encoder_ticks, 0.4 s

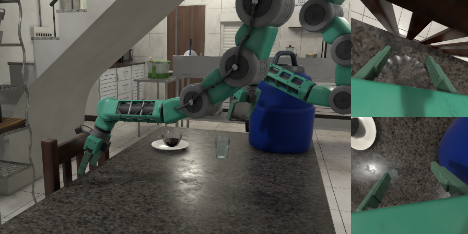R joints 6 -44 29 125 140 106 -19, 333 -297 963, 35 -14 -92, -37 -93 0, 104. L joints 4 17 22 46 150 73 3, 636 313 826, 37 17 -91, 42 -91 0, 88. Torso joints 396. Base. Camera -382 1086 1283, 60 -77 -21, -79 -62 1
2121,1547,2377,3465,3646,3259,1832,104,2091,2239,2296,2569,3756,2882,2086,88,396,0,0,2048

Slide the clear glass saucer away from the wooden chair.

2121,1547,2377,3465,3646,3259,1831,104,2084,2223,2281,2570,3759,2850,2117,88,397,0,0,2048
